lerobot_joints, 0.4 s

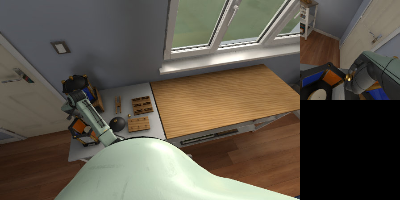R joints -33 25 88 18 -80 -28, 571 406 931, 0 0 -100, 46 89 0, 14, tips 19 33 149, 21 79 150, 8 53 85, -13 50 75. Torso joints 698. Base. Camera 101 -13 1667, 56 -10 -82, -18 -98 0
{"j1.pos": -32.6, "j2.pos": 25.1, "j3.pos": 88.2, "j4.pos": 17.7, "j5.pos": -80.5, "j6.pos": -27.6, "grip.pos": 13, "thumb_x.pos": 18.9, "thumb_y.pos": 32.9, "thumb_z.pos": 148.9, "index_x.pos": 21.5, "index_y.pos": 79.4, "index_z.pos": 150.5, "middle_x.pos": 8.0, "middle_y.pos": 53.5, "middle_z.pos": 84.9, "ring_x.pos": -13.5, "ring_y.pos": 49.7, "ring_z.pos": 74.6, "t1.pos": 697.8, "forward.pos": 0.0, "left.pos": 0.0, "turn_left.pos": 0.0}

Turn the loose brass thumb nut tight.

{"j1.pos": -32.6, "j2.pos": 25.1, "j3.pos": 88.2, "j4.pos": 17.7, "j5.pos": -80.5, "j6.pos": -27.6, "grip.pos": 2, "thumb_x.pos": 1.4, "thumb_y.pos": 42.4, "thumb_z.pos": 148.6, "index_x.pos": 38.0, "index_y.pos": 70.8, "index_z.pos": 150.2, "middle_x.pos": 8.0, "middle_y.pos": 53.4, "middle_z.pos": 84.9, "ring_x.pos": -13.5, "ring_y.pos": 49.7, "ring_z.pos": 74.7, "t1.pos": 697.8, "forward.pos": 0.0, "left.pos": 0.0, "turn_left.pos": 0.0}
